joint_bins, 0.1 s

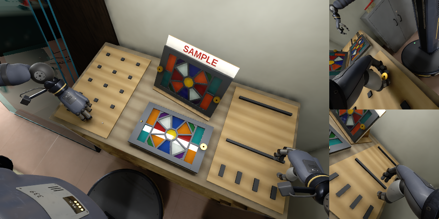R joints 26 76 -18 97 85 -63 -12, 521 -452 112, 0 0 -100, 93 37 0, 36, tips 15 21 124, 24 73 126, 6 72 125, -10 40 66, -21 39 60. L joints 65 86 -87 125 112 -55 -70, 320 269 24, 0 -1 -100, 8 100 -1, 17, tips 15 -30 124, 24 -59 126, 6 -65 125, -10 -40 64, -21 -39 58. Torso joints 670. Base. Camera 270 -194 708, 34 25 -91, 54 -84 -3

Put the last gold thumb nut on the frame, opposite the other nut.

128 128 128 128 128 128 128 94 128 128 128 128 128 128 128 128 128 128 128 128 128 128 128 129 129 129 128 129 127 128 5 128 127 127 128 128 128 128 129 128 128 128 127 128 127 127 128 128 128 128
